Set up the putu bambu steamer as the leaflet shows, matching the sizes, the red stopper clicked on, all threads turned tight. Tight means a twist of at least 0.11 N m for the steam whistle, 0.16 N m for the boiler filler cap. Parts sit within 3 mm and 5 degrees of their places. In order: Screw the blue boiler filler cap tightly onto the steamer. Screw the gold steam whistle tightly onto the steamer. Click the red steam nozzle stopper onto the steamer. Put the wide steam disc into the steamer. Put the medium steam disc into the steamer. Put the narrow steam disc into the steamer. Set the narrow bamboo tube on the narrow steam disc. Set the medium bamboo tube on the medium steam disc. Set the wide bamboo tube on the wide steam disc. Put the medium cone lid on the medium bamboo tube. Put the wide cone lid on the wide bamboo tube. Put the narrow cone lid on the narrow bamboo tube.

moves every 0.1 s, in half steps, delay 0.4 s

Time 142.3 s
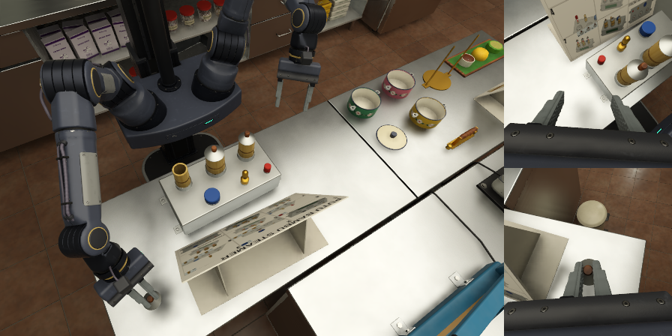C558 R454697281543583464437499422014e417617370 L540668403492587451401500516070e514598502

R513460617503474499500
R514462620501474498500
R515464618501476498500
R517464619501476498500
R518466622501476498500
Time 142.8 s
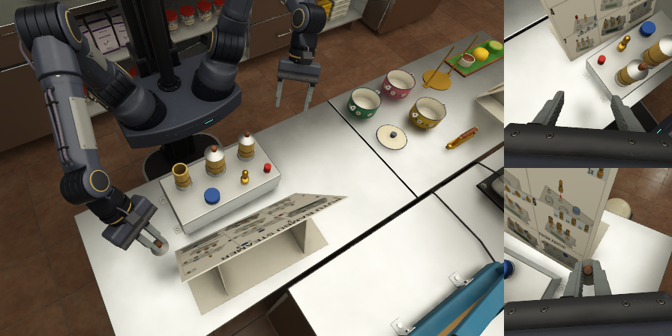C558 R457685311549584475455500411014e408602390 L540668403492587451401500516070e514598502

R516470621499476497500
R513476617499480497500
R513484605499484497500
R510496576501490498500
R505506544
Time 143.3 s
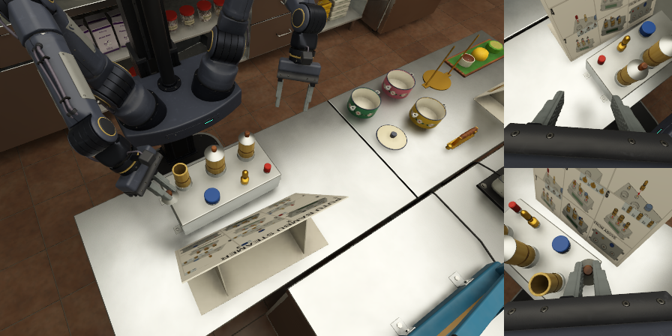C558 R462676341555583486474500403014e392596407 L540668403492587451401500516070e514598502

R501508519
hold
hold
R499498502
R499500502
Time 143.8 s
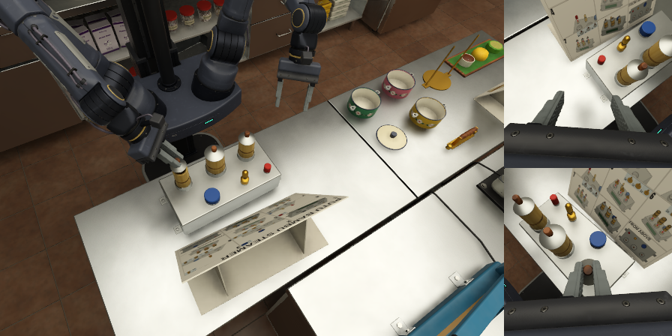C558 R464675360557582491484500401014e378597415 L540668403492587451401500516070e514598502

R499512502
R498524504498500499500
R498526504
R496522503
R497512501
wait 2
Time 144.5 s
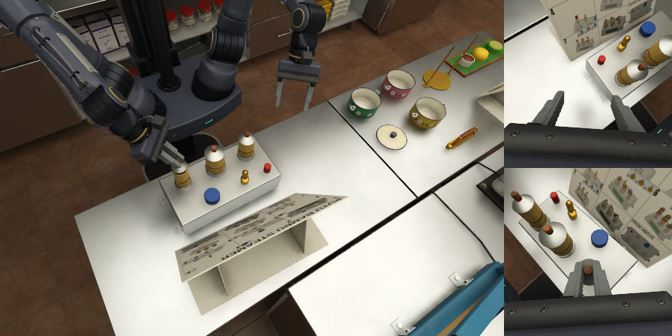C558 R464678361557582491484500401014e378597414 L540668403492587451401500516070e514598502

R499498502500500500513
hold
hold
hold
hold
hold
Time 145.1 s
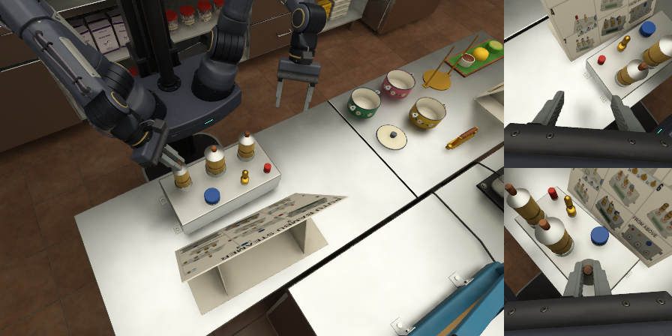C558 R464681361557581491484500401014e380597414 L540668403492587451401500516070e514598502

R499496502
R494480503
R485460506500500500540
R465438522500500500540
R447428539500500500540
R431434558500500500540
